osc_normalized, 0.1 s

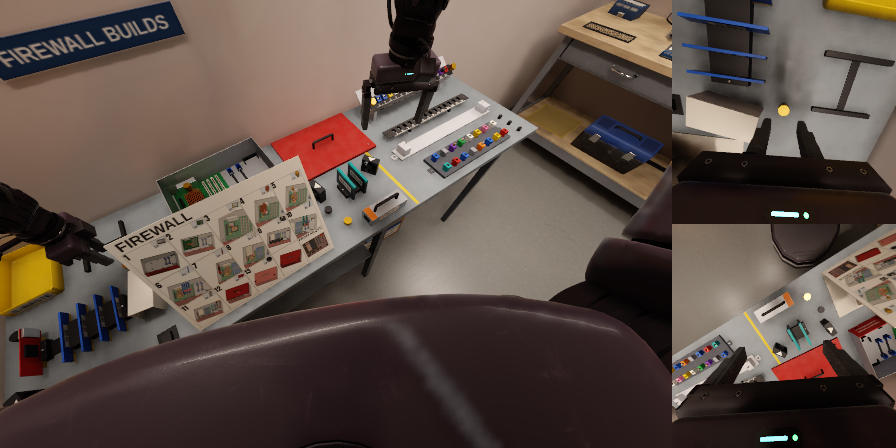R 535 -202 339, 0 0 -100, 0 100 0, 110. L 438 543 106, 0 0 -100, 88 47 0, 36. Base. Camera 120 -8 665, 48 -8 -87, -17 -99 0

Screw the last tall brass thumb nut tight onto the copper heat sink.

[0.003, -0.001, -0.002, 0.000, 0.000, 0.000, -1.00, 0.000, -0.001, -0.062, 0.000, 0.000, 0.000, 0.34, 0.000, 0.000, 0.000]
